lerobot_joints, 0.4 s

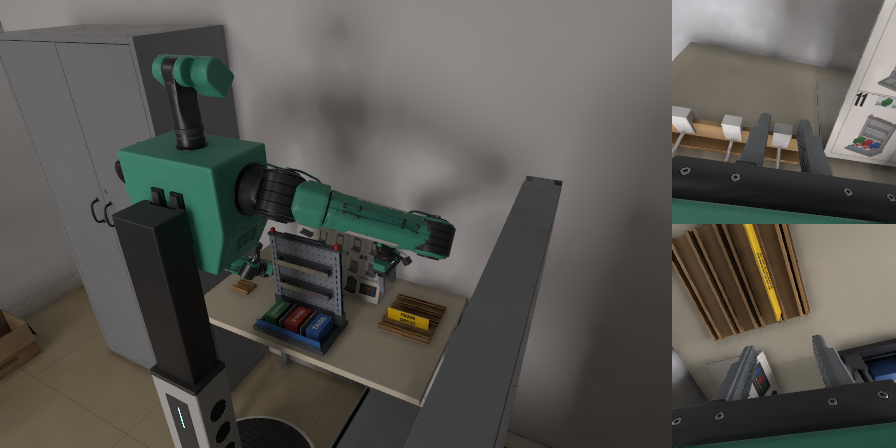R joints 54 57 -90 98 61 -63 -34, 512 -350 186, 5 -2 -100, -99 12 -5, 59. L joints 22 30 -74 74 -49 -46 113, 587 208 63, 90 1 -44, 1 -100 0, 29. Torso joints 924. Base. Camera -706 -856 1149, 76 44 -48, 49 -87 -4
{"right_j1.pos": 54.4, "right_j2.pos": 56.8, "right_j3.pos": -90.2, "right_j4.pos": 98.1, "right_j5.pos": 61.2, "right_j6.pos": -62.8, "right_j7.pos": -34.1, "right_grip.pos": 54, "left_j1.pos": 21.5, "left_j2.pos": 30.2, "left_j3.pos": -73.7, "left_j4.pos": 74.0, "left_j5.pos": -49.1, "left_j6.pos": -46.3, "left_j7.pos": 112.5, "left_grip.pos": 26, "t1.pos": 923.6, "forward.pos": 0.0, "left.pos": 0.0, "turn_left.pos": 0.0}

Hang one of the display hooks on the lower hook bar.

{"right_j1.pos": 54.4, "right_j2.pos": 56.9, "right_j3.pos": -90.2, "right_j4.pos": 98.1, "right_j5.pos": 61.2, "right_j6.pos": -62.8, "right_j7.pos": -34.1, "right_grip.pos": 54, "left_j1.pos": 22.3, "left_j2.pos": 29.3, "left_j3.pos": -74.7, "left_j4.pos": 71.8, "left_j5.pos": -49.5, "left_j6.pos": -45.8, "left_j7.pos": 114.0, "left_grip.pos": 26, "t1.pos": 923.6, "forward.pos": 0.0, "left.pos": 0.0, "turn_left.pos": 0.0}
